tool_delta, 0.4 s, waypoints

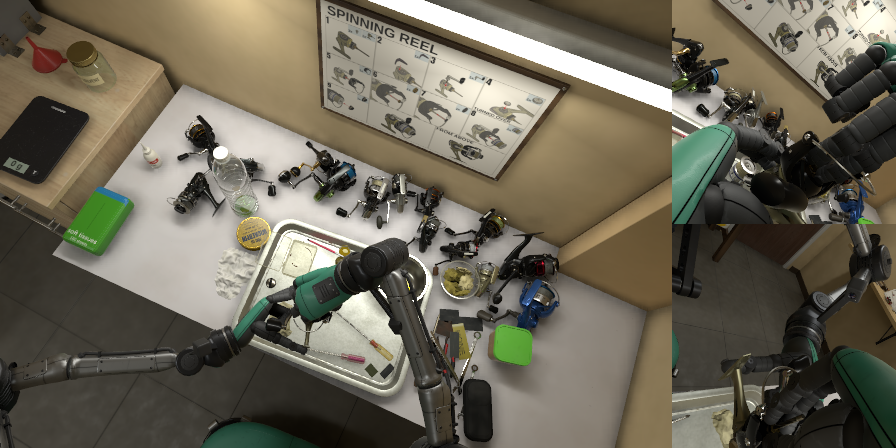R -38 821 148, -15 99 7, -89 -10 -44, 4, tips 15 36 126, 24 55 126, 7 55 126, -10 40 66, -21 39 59. L -58 864 130, 97 16 -15, -15 -2 -99, 84, tips 14 5 125, 23 -91 126, 6 -97 126, -10 -43 56, -22 -42 51. Base. Camera 1039, 0 93 36, 100 0 0

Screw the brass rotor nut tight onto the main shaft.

R500500501500500500496t501513496i499496498m499496498r500500497l500500499 L501500500500500500485t503467502i500516500m500517499r500501500l500500500
